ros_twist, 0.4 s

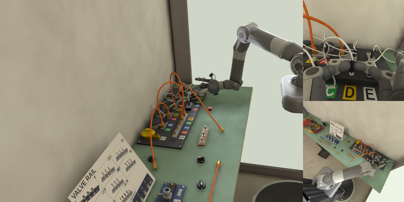R 699 -349 82, 98 1 -18, 1 -100 0, 6, tips 0 -19 158, 30 108 169, 0 10 160, -30 108 170. Base. Camera 277 1547 1019, 33 -83 -46, -94 -31 -12

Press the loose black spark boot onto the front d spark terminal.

twist: {linear: {x: 0.008, y: 0.000, z: -0.008}, angular: {x: -0.01, y: -0.02, z: 0.00}}
gripper: {position: 0.000}
thumb: {thumb_x: 0.000, thumb_y: 0.000, thumb_z: 0.000}
index: {index_x: 0.000, index_y: 0.000, index_z: 0.000}
middle: {middle_x: 0.000, middle_y: 0.000, middle_z: 0.000}
ring: {ring_x: 0.000, ring_y: 0.005, ring_z: -0.003}
cmd_vel: {linear: {x: 0.000, y: 0.000}, angular: {z: 0.000}}
